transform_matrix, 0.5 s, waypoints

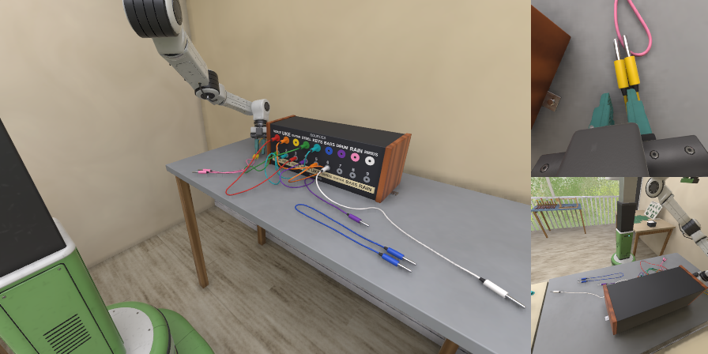R 808 108 858, -36 -23 -90, -53 85 -1, 22. Base. Camera -37 -673 1289, 67 59 -45, 65 -76 -3
matrix: -0.770 -0.528 -0.360 0.808 -0.475 0.849 -0.229 0.108 0.427 -0.005 -0.904 0.858; gripper: 0.022
base: 0.000 0.000 0.000

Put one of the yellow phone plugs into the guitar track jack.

matrix: -0.770 -0.529 -0.358 0.804 -0.477 0.849 -0.228 0.115 0.424 -0.005 -0.906 0.859; gripper: 0.038
